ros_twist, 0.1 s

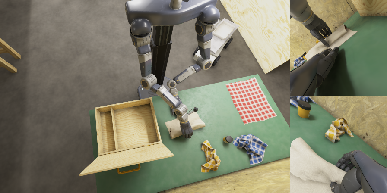R 631 8 870, 1 10 -99, 99 14 2, 42, tips 15 21 124, 21 76 125, 4 80 125, -13 77 121, -28 79 109. L 446 -12 805, 33 6 -94, -94 -6 -33, 30, tips 55 -103 75, 27 -143 97, 4 -154 101, -17 -144 98, -40 -123 85. Base. Camera 774 -347 2060, -38 9 -92, 23 97 0

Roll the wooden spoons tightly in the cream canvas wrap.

right_twist: {linear: {x: 0.010, y: 0.000, z: -0.006}, angular: {x: 0.00, y: 0.00, z: 0.00}}
right_gripper: {position: 0.046}
right_thumb: {thumb_x: 0.000, thumb_y: -0.024, thumb_z: 0.004}
right_index: {index_x: 0.000, index_y: 0.000, index_z: 0.000}
right_middle: {middle_x: 0.000, middle_y: 0.000, middle_z: 0.000}
right_ring: {ring_x: 0.000, ring_y: 0.000, ring_z: 0.000}
right_little: {little_x: 0.000, little_y: 0.000, little_z: 0.000}
left_twist: {linear: {x: 0.000, y: 0.000, z: 0.000}, angular: {x: 0.00, y: 0.00, z: 0.00}}
left_gripper: {position: 0.015}
left_thumb: {thumb_x: 0.000, thumb_y: 0.000, thumb_z: 0.000}
left_index: {index_x: 0.000, index_y: 0.000, index_z: 0.000}
left_middle: {middle_x: 0.000, middle_y: 0.000, middle_z: 0.000}
left_ring: {ring_x: 0.000, ring_y: 0.000, ring_z: 0.000}
left_little: {little_x: 0.000, little_y: 0.000, little_z: 0.000}
cmd_vel: {linear: {x: 0.000, y: 0.000}, angular: {z: 0.00}}
